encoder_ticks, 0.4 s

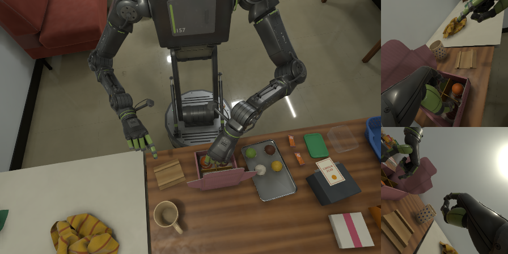R joints 1 42 -17 117 14 -17 9, 519 -206 144, 76 12 -63, 51 48 71, 0, tips 33 78 94, 29 110 121, 5 40 64, -10 37 59, -22 37 55. L joints 50 27 -54 94 52 -67 18, 523 36 96, -8 -12 -99, -80 60 -1, 36, tips 15 -11 124, 15 -83 125, 6 -43 74, -10 -40 66, -21 -39 59. Torso joints 421. Base. Camera 795 -14 876, -45 -3 -89, 5 100 -6
2060,2529,1857,3385,2203,1855,2151,0,33,78,94,29,110,121,5,40,64,-10,37,59,-22,37,55,2621,2355,1430,3122,2642,1288,2251,36,15,-11,124,15,-83,125,6,-43,74,-10,-40,66,-21,-39,59,421,0,0,2048

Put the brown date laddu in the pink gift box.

2060,2529,1856,3385,2203,1854,2151,0,33,78,94,29,110,121,5,40,64,-10,37,59,-22,37,55,2592,2495,1476,3171,2739,1292,2144,38,15,-10,124,15,-84,125,6,-43,73,-10,-40,66,-21,-39,59,421,0,0,2048
